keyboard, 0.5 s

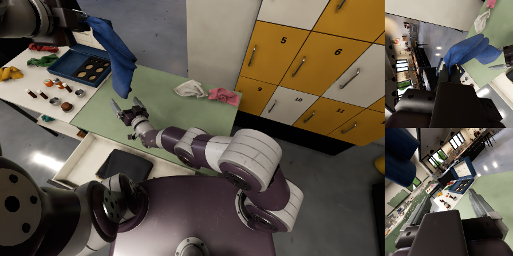R -295 596 475, -61 -2 80, 68 50 53, 94. L -265 232 422, 7 56 83, -4 83 -55, 8. Base. Head 0 60. Camera 1067, 0 87 50, 100 0 0

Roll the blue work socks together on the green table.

L> x3
